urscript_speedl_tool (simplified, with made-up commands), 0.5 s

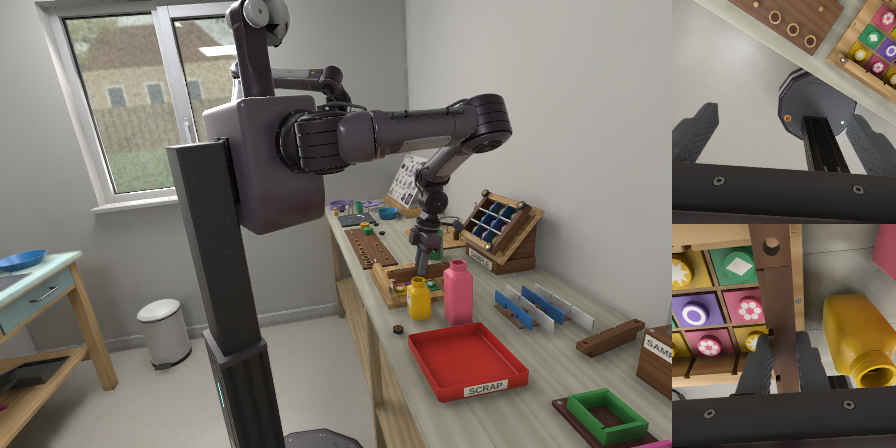R 206 448 917, -20 98 -3, 14 0 -99, 19. L 12 146 1231, 0 100 0, 56 0 -83, 110. Base. Camera 552, -3 30 95, 99 10 0

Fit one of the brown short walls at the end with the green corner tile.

right: speedl(in_tool([0.005, 0.000, 0.023, 0.00, 0.00, 0.00]), a=5)
right: rq_move(233)
left: speedl(in_tool([0.000, 0.000, 0.000, 0.00, 0.00, 0.00]), a=5)
left: rq_move(0)
set_base([0.000, 0.000, 0.000])
